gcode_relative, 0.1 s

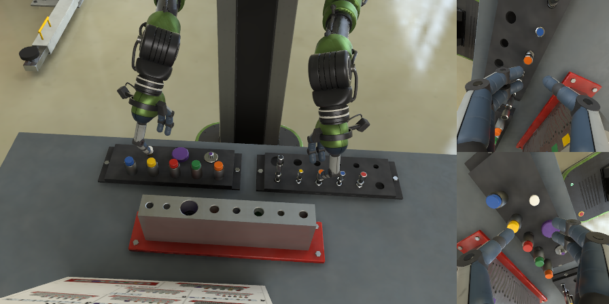R 436 -231 105, 0 0 -100, -91 41 0, 55, tips 0 -36 146, 12 35 147, -12 35 147. L 493 165 107, -4 -2 -100, 95 31 -5, 27, tips 0 23 145, 12 -22 147, -12 -21 147. Base. Camera 1092 -9 861, -64 -4 -77, -7 100 0

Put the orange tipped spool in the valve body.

T1 G91 G1 X0.0 Y0.0 Z0.0 A0.0 B0.0 C0.0 S55.0
T2 G91 G1 X-1.7 Y0.9 Z-7.3 A0.3 B0.0 C0.3 S27.3
